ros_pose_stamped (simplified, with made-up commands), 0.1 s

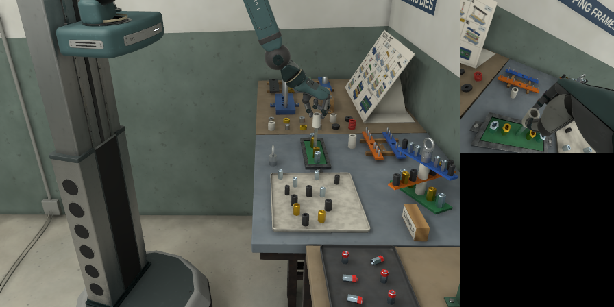R 639 217 145, 0 26 -97, 100 -2 0, 10, tips 16 29 124, 15 64 125, 7 45 62. Base. Camera 844 -1046 662, -33 82 -46, 93 35 -4
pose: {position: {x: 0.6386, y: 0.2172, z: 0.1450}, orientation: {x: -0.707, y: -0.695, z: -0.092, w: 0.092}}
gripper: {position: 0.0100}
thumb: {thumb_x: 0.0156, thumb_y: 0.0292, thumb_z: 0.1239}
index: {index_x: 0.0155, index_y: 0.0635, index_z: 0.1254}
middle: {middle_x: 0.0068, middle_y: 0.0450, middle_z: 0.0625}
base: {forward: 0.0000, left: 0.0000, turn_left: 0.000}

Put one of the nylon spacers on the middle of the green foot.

pose: {position: {x: 0.6377, y: 0.2174, z: 0.1189}, orientation: {x: -0.707, y: -0.695, z: -0.092, w: 0.092}}
gripper: {position: 0.0000}
thumb: {thumb_x: 0.0166, thumb_y: 0.0392, thumb_z: 0.1212}
index: {index_x: 0.0169, index_y: 0.0532, index_z: 0.1225}
middle: {middle_x: 0.0068, middle_y: 0.0450, middle_z: 0.0624}
